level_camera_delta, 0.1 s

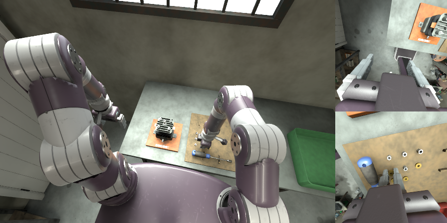R 208 881 340, 0 100 1, 20 -1 98, 16. L -251 637 348, 0 100 -1, 98 0 -20, 94. Base. Camera 1721, 0 84 55, 100 0 0

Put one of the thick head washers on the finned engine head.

R489458503500500500484 L500500500 B500500500
